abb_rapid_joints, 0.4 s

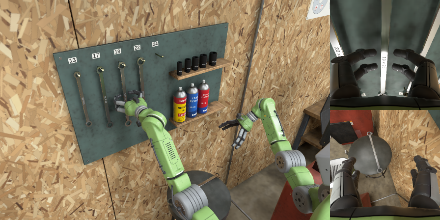R joints 26 36 53 30 108 -147 69, 649 -279 1066, 27 64 -72, 95 -27 12, 126, tips 18 -74 147, 18 74 147, -18 74 147, -18 -74 147. L joints 1 51 43 44 163 56 77, 863 219 1371, 100 5 0, -5 100 -1, 33, tips 19 24 131, 18 -25 130, -18 -24 130, -18 24 130. Torso joints 646. Camera -1 543 1885, 71 -45 -54, -54 -84 -1
T_ROB_R: MoveAbsJ [25.9,36.3,53.0,30.1,108.3,-147.4,69.3], vmax, fine, tool0;
T_ROB_R: g_MoveTo 126.1;
T_ROB_R: Set_thumb [18.4,-73.8,146.7];
T_ROB_R: Set_index [18.4,73.6,146.7];
T_ROB_R: Set_middle [-18.4,73.6,146.7];
T_ROB_R: Set_ring [-18.4,-73.6,146.7];
T_ROB_L: MoveAbsJ [1.1,50.9,42.6,44.4,162.8,56.0,77.0], vmax, fine, tool0;
T_ROB_L: g_MoveTo 32.9;
T_ROB_L: Set_thumb [18.6,24.3,131.1];
T_ROB_L: Set_index [18.4,-24.6,130.0];
T_ROB_L: Set_middle [-18.4,-24.3,130.3];
T_ROB_L: Set_ring [-18.4,24.0,130.4];
Set_torso [646.5];

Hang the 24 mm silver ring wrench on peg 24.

T_ROB_R: MoveAbsJ [26.0,36.3,53.1,30.1,108.3,-147.5,69.3], vmax, fine, tool0;
T_ROB_L: MoveAbsJ [1.2,44.6,47.9,49.7,161.5,61.1,75.1], vmax, fine, tool0;
T_ROB_L: Set_thumb [18.6,24.2,131.1];
T_ROB_L: Set_index [18.4,-25.1,130.0];
T_ROB_L: Set_middle [-18.4,-24.1,130.3];
T_ROB_L: Set_ring [-18.4,24.3,130.5];
